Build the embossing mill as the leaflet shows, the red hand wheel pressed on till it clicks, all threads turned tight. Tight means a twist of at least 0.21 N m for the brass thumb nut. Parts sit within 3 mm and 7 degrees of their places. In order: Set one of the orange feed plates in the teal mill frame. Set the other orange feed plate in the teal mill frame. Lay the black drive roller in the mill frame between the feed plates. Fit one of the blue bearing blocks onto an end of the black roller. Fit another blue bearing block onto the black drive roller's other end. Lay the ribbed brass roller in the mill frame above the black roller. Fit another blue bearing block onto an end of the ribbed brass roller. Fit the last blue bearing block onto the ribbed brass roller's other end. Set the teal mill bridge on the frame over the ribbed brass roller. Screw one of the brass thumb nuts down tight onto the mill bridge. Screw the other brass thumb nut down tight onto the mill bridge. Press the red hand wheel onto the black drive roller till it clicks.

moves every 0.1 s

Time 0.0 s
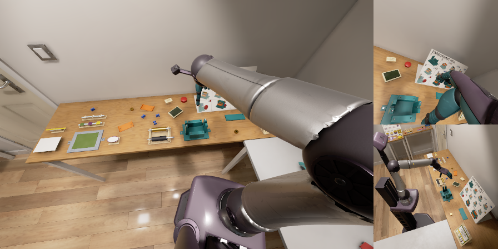C556 R516609364500600500528500596096t515488623i521606624m504606625r487607622l472604602e541529259

R501499499
hold
Ri501500500r500489501l500498501
Ri502500500m501500500r500458494l502476507
Ri502500500m502500500r502437467l506446496
Rm502500500r503451448l507440468
Rl505463455
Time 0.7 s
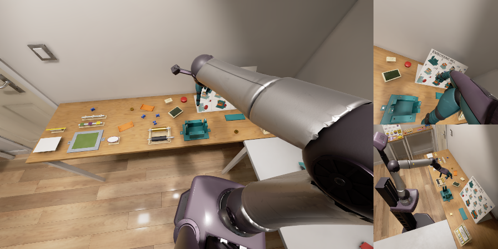C556 R516609364500600500528500596096t515488623i523605624m506606625r489542589l477548596e541529259

Rl501490466
Rl500500486
Rr500500498l500502495
Rr500501496l500501497 B501503503
B503512510
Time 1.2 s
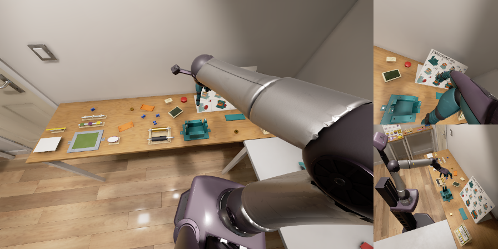C556 R516609364500600500528500596096t515488623i523606624m506606625r490540569l478539561e541529259

Rr500500498 B506525521
Rr500500499 B509538531
B511548540
B512556546
R499500499 B513561551
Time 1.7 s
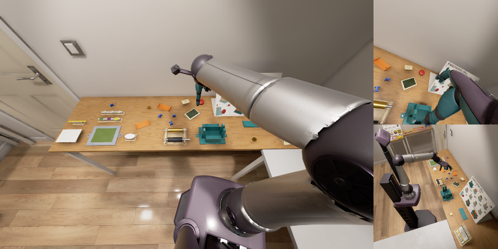C556 R516609364500600500528500596096t515488623i523606624m506606625r490540566l478539560e541529259

B514565554
B514566555
B513564554
B512559550
B511551543
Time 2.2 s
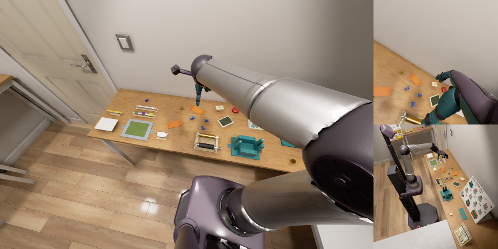C556 R516609364500600500528500596096t515488623i523606624m506606625r490540566l478539560e542529258

B510542535
B507531526
B505519517
hold
hold
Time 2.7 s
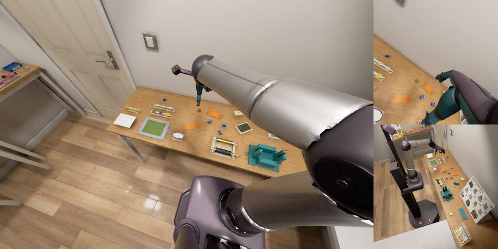C556 R517609364500600500528500596096t515488623i523606624m506606625r490540566l478539560e543529258

hold
hold
hold
hold
hold
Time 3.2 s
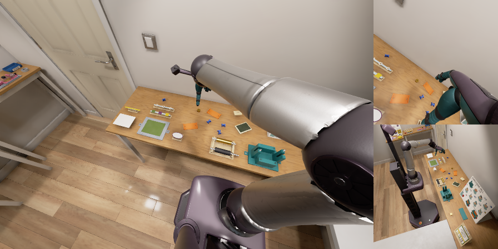C556 R516609364500600500528500596096t515488623i523606624m506606625r490540566l478539560e541529259

hold
R504507501500498500500
R508516503500495500500
R515530506500490500500
R521541510500486500500
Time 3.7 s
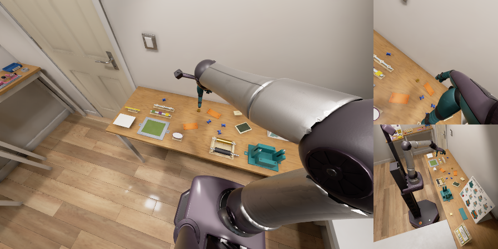C556 R518613365500600499524500597096t515488623i523606624m506606625r490540566l478539560e541529260

R525548514500481500500
R527550518501478500500
R526548520501477501500
R526546522501477501500
R525543523501477501500
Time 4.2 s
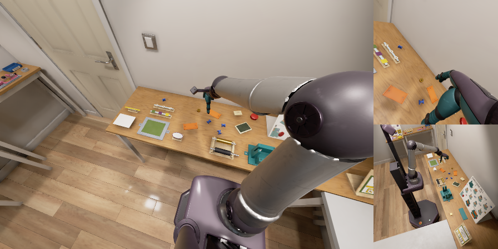C556 R527632372500600499495501600096t515488623i523606624m506606625r490540566l478539560e544531273

R525541524501477500500
R524540524501476500500
R523539524501476501500
R522538524501476501500
R522537525501476501500
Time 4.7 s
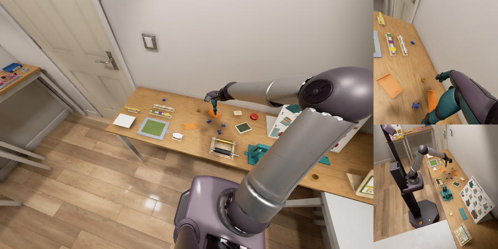C556 R537651383501600499461501592096t515488623i523606624m506606625r490540566l478539560e565542291

R523538525501476501500
R524540526501476501500
R525543528501476501500
R525545529501477501500
R525546530501478500500
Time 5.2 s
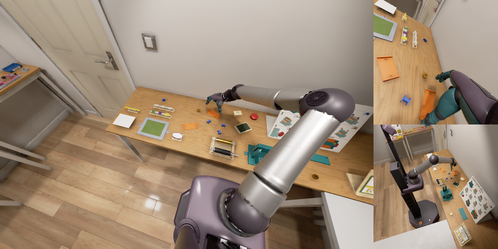C556 R546667394500600500433500574096t515488623i523606624m506606625r490540566l478539560e589564305

R524544528500480500500
R521537523500485500500
R516528517500489500500
R509517510
hold
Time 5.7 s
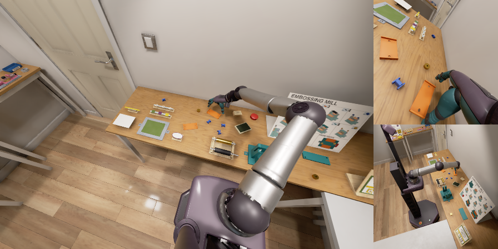C556 R552679402500600499421500561096t515488623i523606624m506606625r490540566l478539560e596585313

hold
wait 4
R500498498
hold
hold
hold
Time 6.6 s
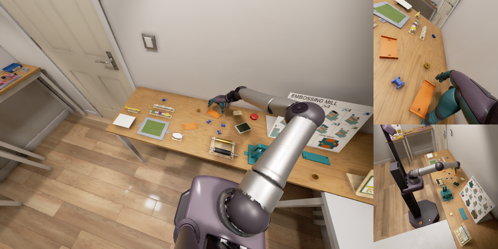C556 R553680403500600500421500561096t515488623i523606624m506606625r490540566l478539560e596586313

hold
R499504498
R497509497500499500500
R496517496
R496521497
R497521497
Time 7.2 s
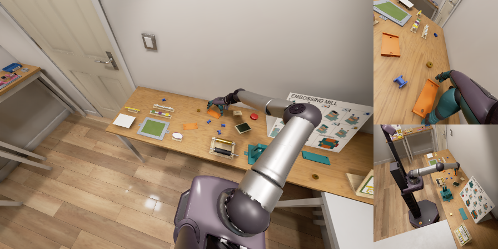C556 R552684402500600500420500560096t515488623i523606624m506606625r490540566l478539560e596588314

R498518498
R499511499
R500506499t500505501i500494501m500495500
R500503499
Rt500505501m500495500
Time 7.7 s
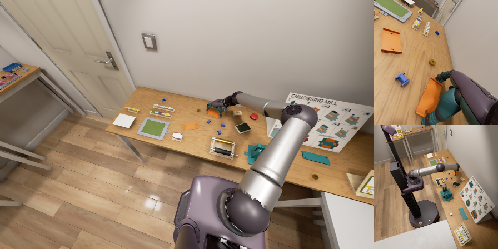C556 R551689402500600500420500560096t515490623i523602625m506603625r490540566l478539560e596591315

R500501499t500506502i500497501m500499500
Rt500512503i500495502m500498501r500500498l501500498
Rt501517503i500492502m500495501r500500497
Rm500494501r500500497l501500497
Ri500491502r500500497
R500501499r500500497l501500497
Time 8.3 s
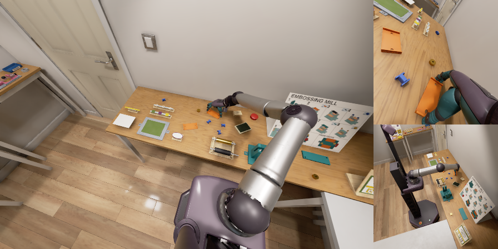C556 R551689402500600500420500560096t515492624i524602625m506603626r490540563l479539557e596591316

Rr500500497
Ri499491502r500500497l500500498
R500497499r500500497l500500498
R500490499
R501477498r500501498l500501498
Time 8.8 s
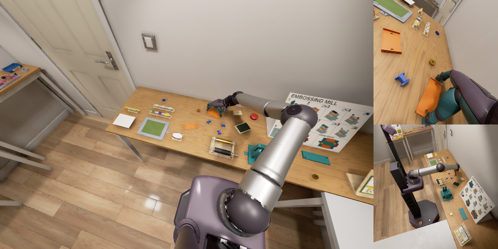C556 R551689402500600500420500560096t515492624i523602625m506603626r491540559l479539553e596591315

R503463496501499500500
R511456487501498500500
R523457475500496500500r499501499l500501499
R535465462500495500500
R543474454499494501500
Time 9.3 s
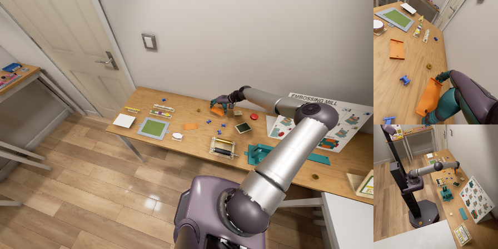C556 R555675397500600500419500558096t515492624i523602625m506603626r490541557l478541552e600581307

R547482450499494501500r500501499l500501499
R548487448499493500500
R549489448500492500500
R548489447500492500500e527496451
R549489447500492500500
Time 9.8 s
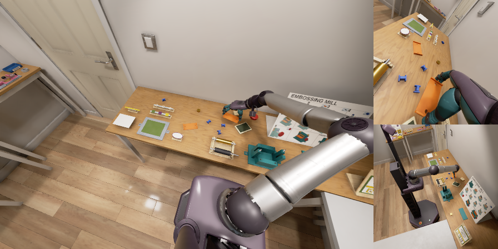C556 R575668376500600501413500550096t515492624i523602625m506603626r490542556l478542551e612576288

R548489447499492500500
R548490448499491500500
R548490448499491500500
R548490448499492500500
R549490448499492500500
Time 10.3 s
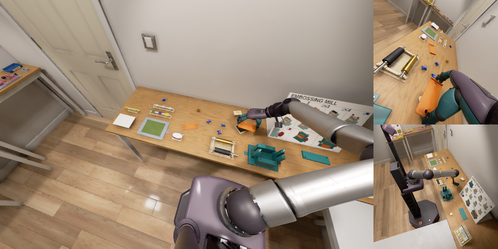C556 R593665358500600500408500540096t515492624i523602625m506603626r490542556l478542551e618574269

R549490447499493500500
R549491448499493500500
R547495449500494500500
R544502452500494500500
R535510461
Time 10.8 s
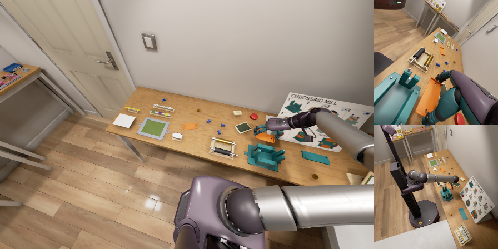C556 R614662336500600500405500531096t515492624i523602625m506603626r490542556l478542551e620574254

R521517475499497500500
R509517488
R502512496
R500505499
hold
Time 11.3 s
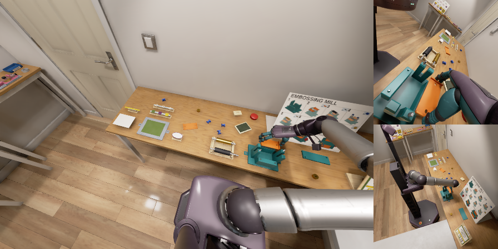C556 R619667330500600500404500528096t515492624i523602625m506603626r490542556l478542551e622577251

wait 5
R498500500
hold
hold
R499499499
hold
hold
R497502496
R496505494
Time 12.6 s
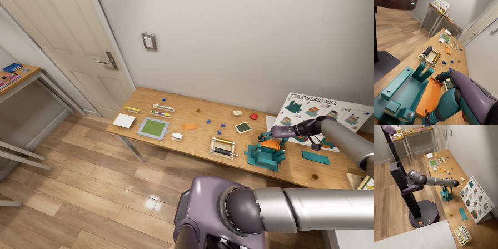C556 R619668330500600499404500528096t515492624i523602625m506603626r490542556l478542551e622577251

R495509492
R496511493
R497512495
R498512497
R499509498
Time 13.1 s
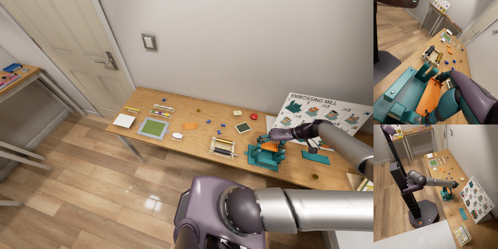C556 R618671328500600499404500528096t515492624i523602625m506603626r490542556l478542551e623578250

hold
R499501499
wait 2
Rt500507501i500495501m500497500
Rt500501500i500500501m500500501
Rt500498500i500502500m500502500
Rt500497499i500504499m500502500
hold
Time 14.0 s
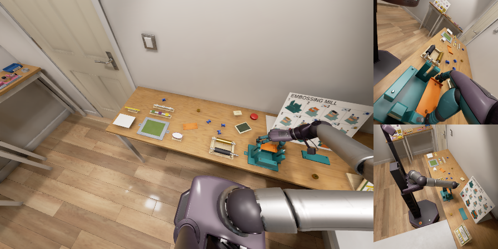C556 R618673328500600499404500528096t515489623i524605625m506604626r490542556l478542551e623579251

Rt500498500m500501500r500500501l500500501
Ri500501500r500500503l500498504
Rr500499504l500499503
Rr500498507l500499504
Rt500501500i500499500r500500504l500500503
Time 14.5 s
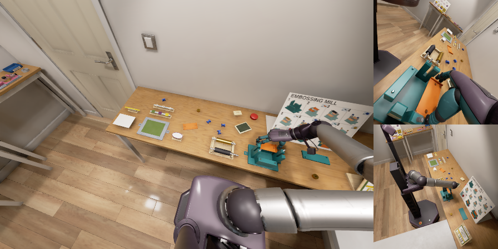C556 R618673328500600499404500528096t515487623i524606624m506605626r490541561l478541554e623579251

Ri500499500r500500503l500500503
Rr500500502
Rr500500502l501500501
Rr500499502l501499502
Rl501500501
Rl500499501
hold
Rl500499501
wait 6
R499495499
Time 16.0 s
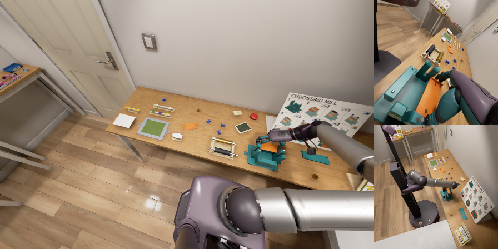C556 R618673328500600499404500528096t515488623i524605624m506605626r490540566l478539559e623579251

R499488499
R495478501t500499500i500501500m500501499e495490496
R487469504500499500500e492484497
R472469510500498500500m500501500e491482502
R455477517500496500500
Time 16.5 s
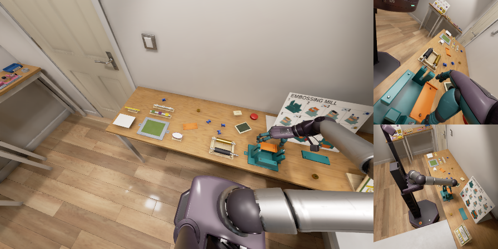C556 R615665329500600500404500527096t515487623i524606624m506606625r490540566l478539559e621575250

R441489522500495500500
R433498525500494500500
R431504526500494500500
R430506526500493500500
R430507526501493500500
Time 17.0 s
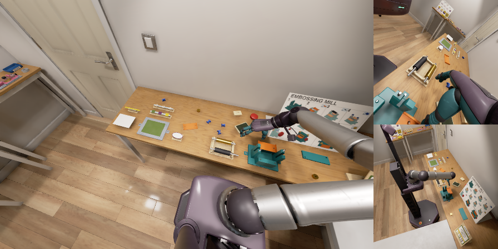C556 R591664339500600499402501520096t515487623i524606624m506607626r490540566l478539559e618571260

R430508526501493500500
R431508526501493500500
R431508525501492500500
R431508526501492501500
R431508525501492501500
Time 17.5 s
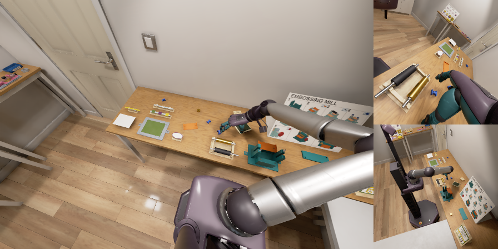C556 R564667349501600500400501510096t515487623i524606624m506607626r490540566l478539559e614572278

R431508526500492501500
R431508526500492500500
R431509526501492500500
R431508525501493500500
R431508525501493500500
